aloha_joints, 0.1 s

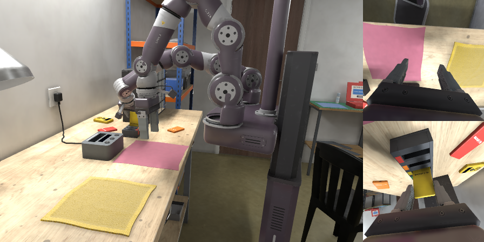R joints -34 68 -1 59 135 -74 -48, 566 -34 249, 23 -67 -70, 97 25 7, 51. L joints 14 2 25 126 -1 32 -6, 301 254 288, -8 -1 -100, -13 99 0, 76. Torso joints 776. Base. Camera -132 966 562, 39 -88 -27, -91 -41 4
[0.251, 0.037, 0.438, 2.192, -0.022, 0.552, -0.101, 0.81, -0.592, 1.187, -0.011, 1.033, 2.349, -1.297, -0.832, 0.54, 0.776, 0.000, 0.000, 0.000]

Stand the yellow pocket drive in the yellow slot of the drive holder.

[0.251, 0.034, 0.437, 2.194, -0.022, 0.552, -0.101, 0.81, -0.584, 1.281, -0.048, 0.922, 2.382, -1.371, -0.932, 0.44, 0.776, 0.000, 0.000, 0.000]
